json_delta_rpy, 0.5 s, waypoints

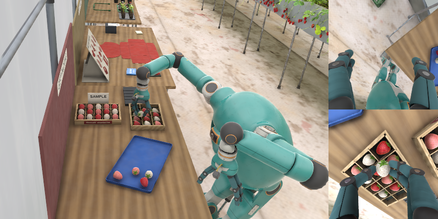R 429 -375 81, 0 0 -100, 68 -73 0, 26, tips 0 -23 146, 12 20 147, -12 20 147. L 376 412 225, 0 0 -100, 59 -81 0, 126, tips 0 75 145, 12 -74 147, -12 -74 147. Camera 905 1157 1027, -32 -81 -50, -94 32 8

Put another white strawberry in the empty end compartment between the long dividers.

{"right": {"position": {"x": -52.6, "y": -123.0, "z": 2.0}, "rotation": {"roll": -0.2, "pitch": -0.2, "yaw": -34.1}, "grip": 0.09, "thumb": {"thumb_x": 0.0, "thumb_y": 2.8, "thumb_z": -0.6}, "index": {"index_x": 0.0, "index_y": -1.9, "index_z": -0.6}, "middle": {"middle_x": 0.0, "middle_y": -1.8, "middle_z": -0.5}}, "left": {"position": {"x": 0.0, "y": 0.0, "z": 0.4}, "rotation": {"roll": 0.1, "pitch": 0.0, "yaw": -0.1}}}
